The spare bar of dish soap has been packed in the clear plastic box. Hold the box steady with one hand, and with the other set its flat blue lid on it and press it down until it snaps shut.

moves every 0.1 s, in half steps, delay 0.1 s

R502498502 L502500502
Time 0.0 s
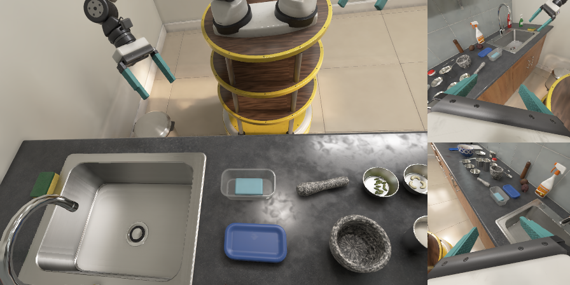C557 R433640391548565442452464420110e445548490 L579622427444557440451535580110e562538519

R504500498 L495502492500498500500
R511504491500498498500 L486506475502496502500
R519510481502496494500 L475512456504494502500
R524512473502496494500 L466516440504492502500
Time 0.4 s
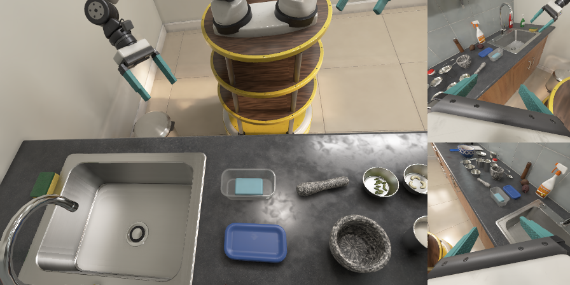C557 R434641389550565443452465419110e444549489 L576623423445558440449533579110e563538519

R526514470502496494500 L459520427504490502500
R532516468503496492500 L455522419504490502500
R532516464503494492500 L453522413504488504500
R532516462503494492500 L451524413504488504500
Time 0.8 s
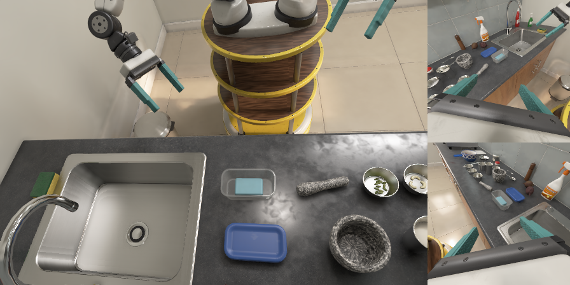C557 R441644381555563446453470417110e442552482 L566628405448559438443530577110e568538513

R532516464503496490500 L451526413506488504500
R532516466503496490500 L453524413506488504500
R532518464503494492500 L453524413504488502500
R532518462503494492500 L453526413504488502500
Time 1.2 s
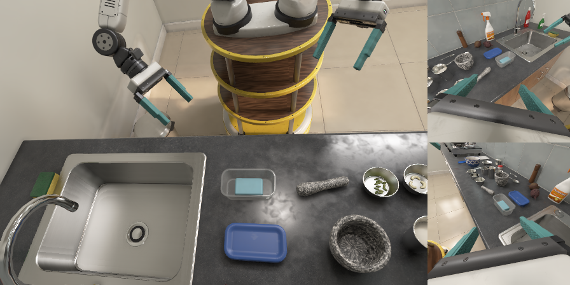C557 R448649373562561450455475414110e439557474 L556634385451560437436524573110e577539500

R532518464503496492500 L453528413504488504500
R532518464503496492500 L454528411504488504500
R530518466503494492500 L453528413506488502500
R530518466503494490500 L453528413506486502460
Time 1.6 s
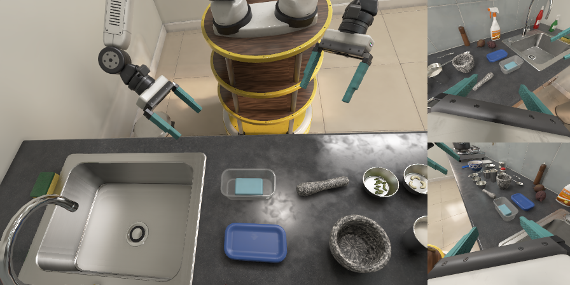C557 R455653364567558454457480412110e437564465 L545641365455562435429519568110e583544482

R530518464503494490500 L456530411504486504460
R530520464503496492500 L456532411504488504460
R530520466503496492500 L455532413504488504500
R530520466503494492500 L457532413504488504460
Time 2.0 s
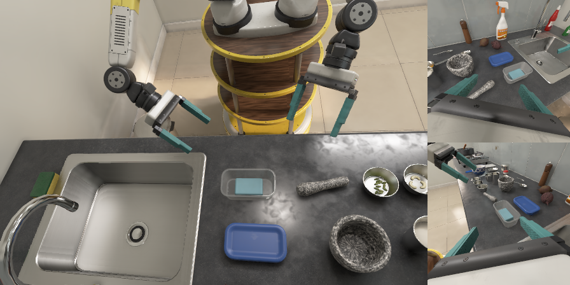C557 R461658355573554459460485410110e436572455 L534648345459564434422514562097e583552462

R528522464503494492500 L459534413504488502460
R528522464503496490500 L457536413504488502460
R528522466503496492500 L457538413506488504460
R528522466503494492500 L461540413506488504460
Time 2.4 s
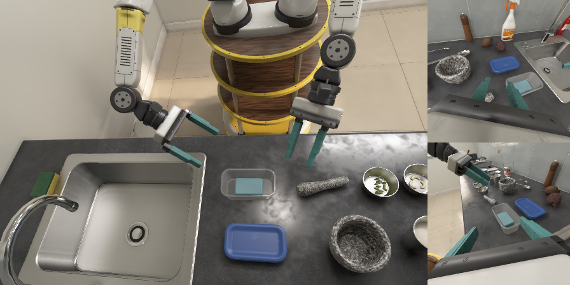C557 R467663347578550463463490408110e436583446 L524657326463565434417509555034e569562445

R526524466503494492500 L461542413504488502474
R526526468503496490500 L463546414504488502500
R526526466503496490500 L465550418504488502500
R524528465503494492500 L469554420504488504500
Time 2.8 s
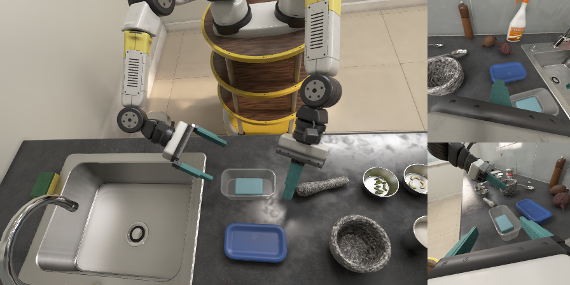C557 R473669339583546468467495406110e437595438 L516667306467568434412504548000e549576431

R520528471503494492500 L475552426504488504500
R517526477502496494500 L482548439502490502500
R513520483502498496500 L487540455500494502500
R509514487500498496500 L492532469500494502500
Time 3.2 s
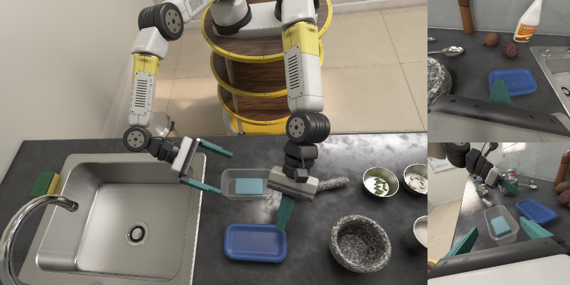C557 R477676332587542473470499404110e440610430 L510679291471569434409501541000e536599420

R504508494 L499518484500496500500
R504502500500500498500 L498506496
R502496502
hold
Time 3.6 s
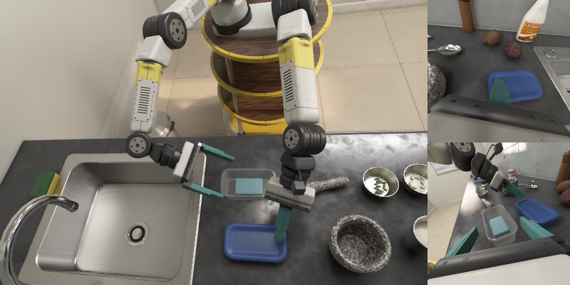C557 R478677330588540474471500404110e441617428 L509683287472570434408500539000e534609417

hold
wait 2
L504498506
R504496506 L503496508
L504496506
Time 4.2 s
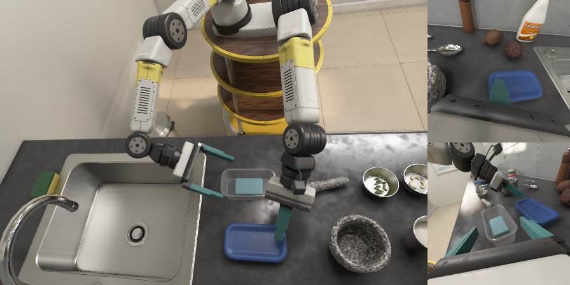C557 R478677330588540474471500404110e441617428 L509683288472569434408500539000e534609418

R504496504
hold
hold
R506518500 L500504502500504500500
R512540499 L498512498500506500500
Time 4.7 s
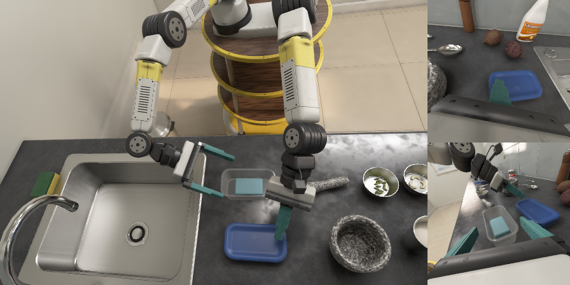C557 R478677331588540474471500404110e441616428 L509683288472569434408500539000e534608418

R520552497 L500516496500508502500
R524552498 L500516498500508502500
R524544498 L500514500
R520530499 L500516502500502500500
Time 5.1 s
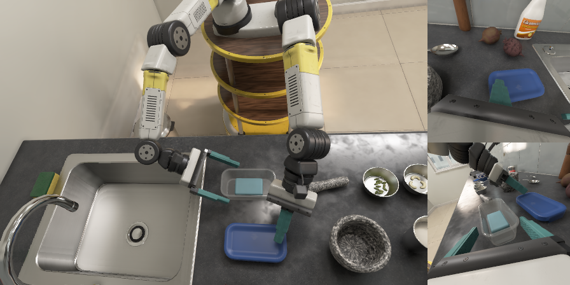C557 R482688330588540474471500404110e442624426 L509686287468569436410500544000e537613416

R519514519 L502512502
R518504539 L502510504
R508498533500502502500
R503498514
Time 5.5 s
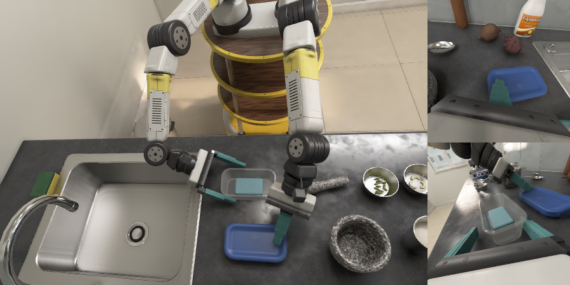C557 R485692333588540473471500404110e442621427 L508689286467569436411500545000e537616415

hold
R502498502500498500463
hold
hold
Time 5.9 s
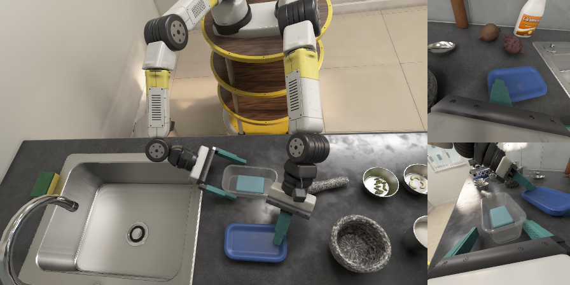C557 R486692334587541473471500404110e441619427 L508689286467569436411500545000e537616415

hold
hold
hold
R502498504 L504504506
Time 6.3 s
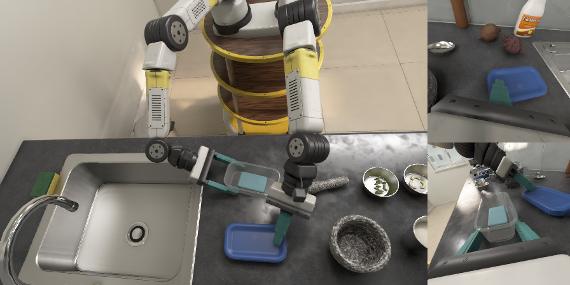C557 R486692334587541473471500404078e441619427 L508689286467569436411500545000e537616415

R501498516500498500493 L505504520502498498500
R500498530500492500504 L506504538504496498500
R499498542500490500500 L506504557506496498500
R501498546500488500500 L508504567508494497500
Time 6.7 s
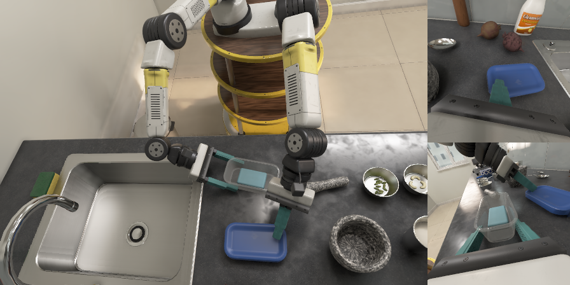C557 R486692338588541477474500403078e440618428 L508689291469570436410500543000e536610417

R501498548500486500500 L508504571508494497500
R501498548500486500500 L506504570508494499500
R499498550500488500500 L506504570508492499500
R499498548500488500500 L508504571508492497500
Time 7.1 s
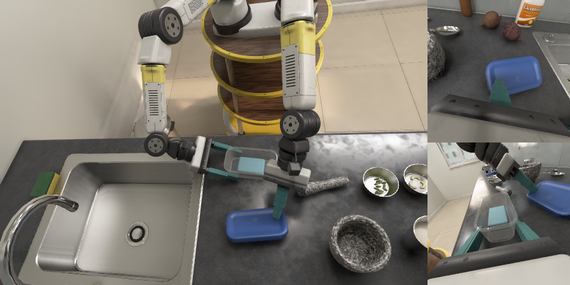C557 R486692349590541485484500401078e438614430 L510689305473574438408500539000e535594423

R499498540500490500500 L508504571508494497500
R500498530500492500500 L506504570508494497500
R501498518 L508502561506494498500
R501498508500498500500 L505498548506496498500
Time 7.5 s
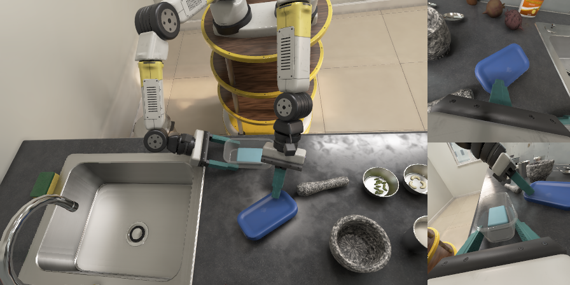C557 R485692356591541491490500400078e437611432 L511690320478578441406500534000e535583429

L504486528504502498500
L497474510502510498540
L496474502502520498540
L492480501502530498540
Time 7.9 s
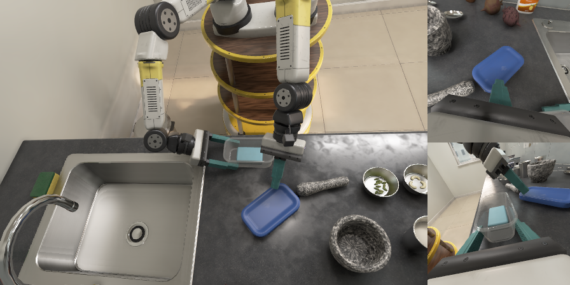C557 R485692357591541492491500400078e437611432 L511686325477579444408500539000e534578433

L494484502502534498540
L490484501502534500540
L486484499502532500540
L486488499502532498540
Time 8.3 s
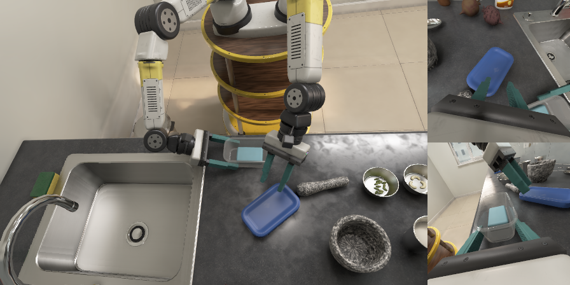C557 R485692357591541492491500400078e436611432 L508683324465581452420501560054e540579431

L486490499502534498540
L484490497502534498526
L484494497500532498500
L484496499500532500500
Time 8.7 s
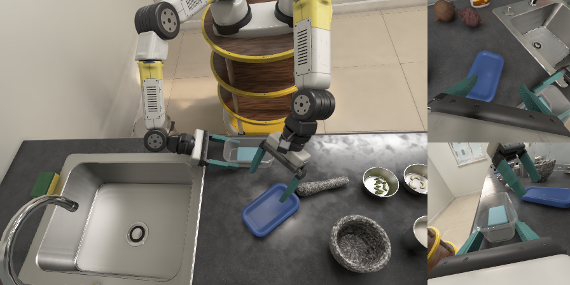C557 R485692357591541492491500400078e436611432 L504681324456582464438501579110e542583427

L484496499502534500500
L486498499502534498500
L484500499502532498500
L486500499502530498500
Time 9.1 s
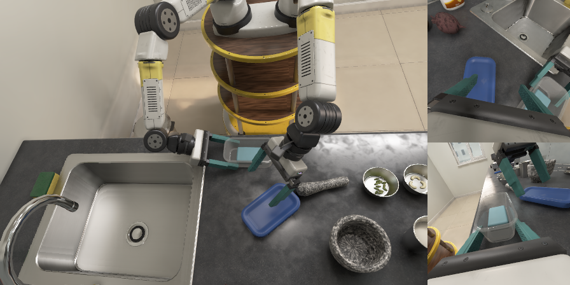C557 R485692357591541492491500400078e436611432 L501681323449583478461501592110e544592422

L488500499502528498500
L492500499500522500500
L496500502
L498498504500502500500
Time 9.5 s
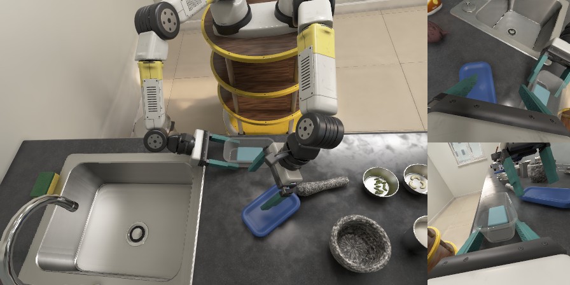C557 R485692357591541492491500400078e436611432 L498682322447584488479500598110e544605416

hold
hold
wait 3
R502498500
hold
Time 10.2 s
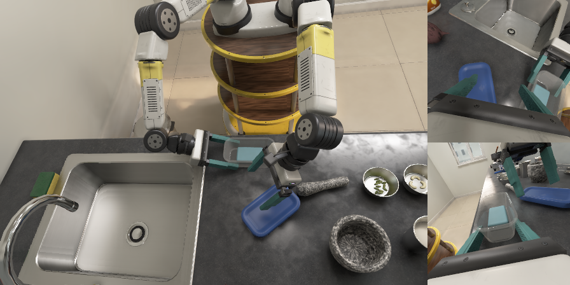C557 R485692357591541492491500400078e436611432 L498681322447584489479500598110e544606416

hold
hold
L511498491500490500500
L517498479500478498500
L522498473500470498500
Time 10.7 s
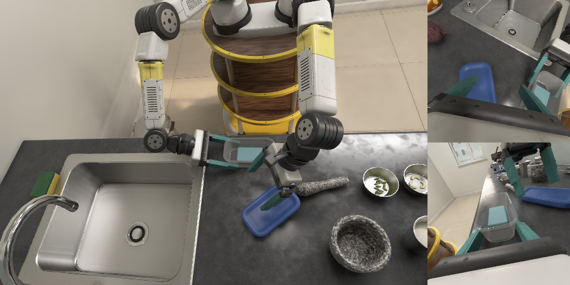C557 R485692356591541492491500400078e437611432 L499681321448584487476500597110e544606416

L522498471500468498500
L524504471502466496500
L520512471500468496500
L517524477500478496500
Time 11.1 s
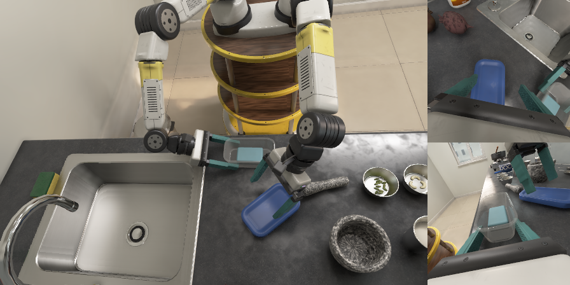C557 R485692356591541492491500400078e437611432 L503682314454586476453499588110e543605417

L513534487500486498500
L508538495
L504534500
L502528502
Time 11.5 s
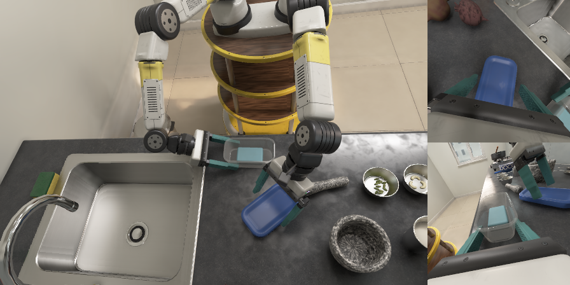C557 R485692356591541492491500400078e437611432 L506689310459586471443500582110e542609416

L502520504
L504510504
hold
hold
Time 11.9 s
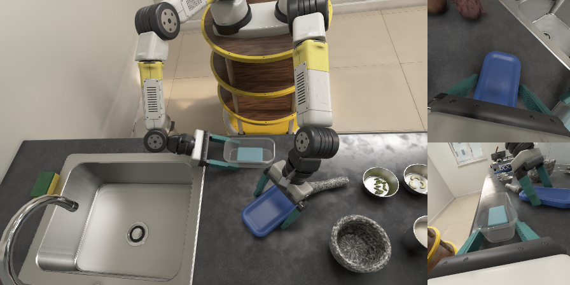C557 R485692356591541492491500400078e437611432 L506694310459586471443500582110e542612415

L502498504500500500460
L502498504500500500460
L502498504500500500460
hold
L502498502500500500460
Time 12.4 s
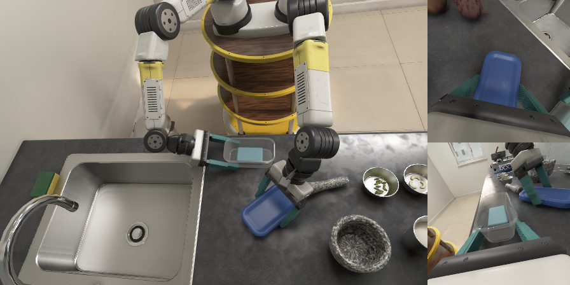C557 R485692356591541492491500400078e437611432 L506694310459586471443500582097e542612415

L502498502500500500490
L502488504500500500490
L502468504500500500490
L500444506
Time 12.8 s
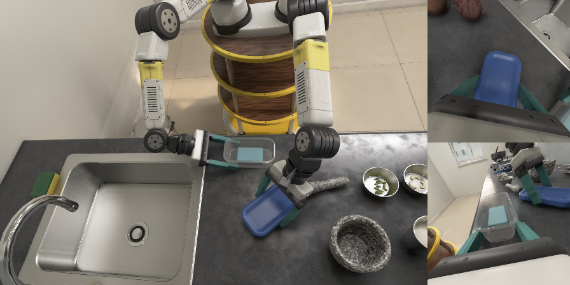C557 R485692356591541492491500400078e437611432 L506692310459587472443500582097e542611415

L499426510
L495422520500506500500
L490434533502520498500
L487450547504528496500
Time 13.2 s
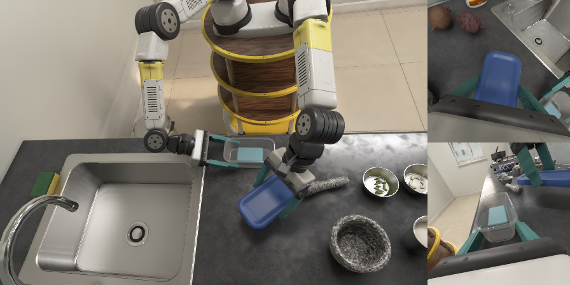C557 R485692356591541492491500400078e437611432 L505677313458587473446500584097e542603418

L484466561506532496500
L482480569506532494500
L481492571506532494500
L479498573506534496500
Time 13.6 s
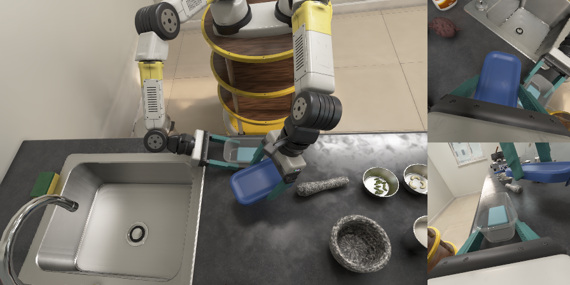C557 R485692356591541492491500400078e437611432 L501671325457589487468498595097e541595421

L479502573506532496500
L481506573506532496500
L481508571506532494500
L484510565506530494500
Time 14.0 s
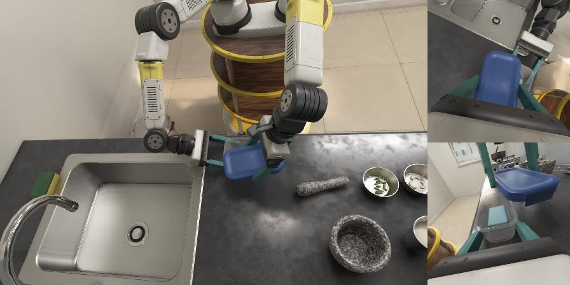C557 R485692356591541492491500400078e437611432 L496672341458591502493495600097e540589425

L486508557504526496500
L489508547504518498500
L492506538502510498500e486494507
L494504526e488496505
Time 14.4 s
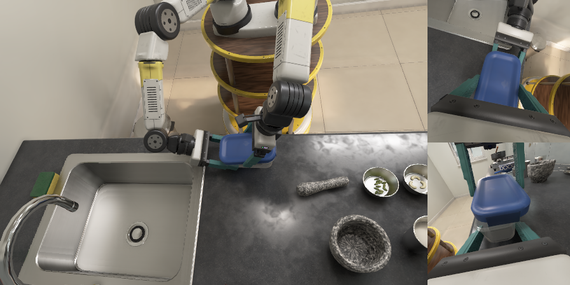C557 R485692356591541492491500400078e437611432 L493675353462592511509492599097e537585427

L497500514e494502500
hold
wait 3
L502498500
hold
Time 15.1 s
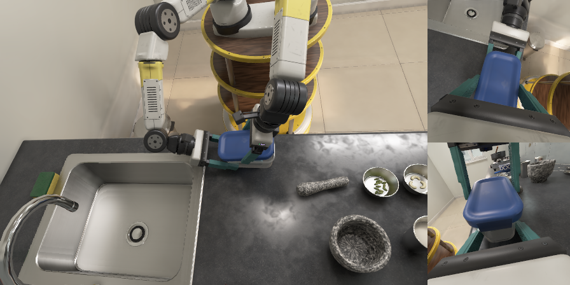C557 R485692356591541492491500400078e437611432 L492675355462592512510491599097e536583429

hold
L502500502
hold
hold
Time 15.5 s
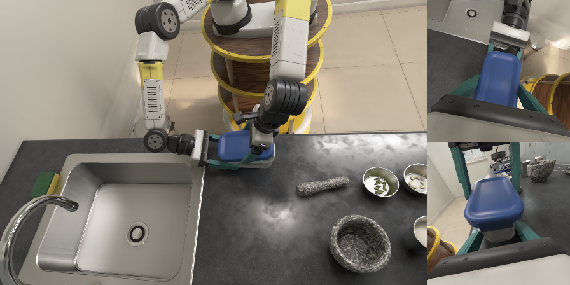C557 R485692356591541492491500400078e437611432 L492675354462592512510492599097e536583429

L504508500
L504520498
L504520500500500502500
L506512504
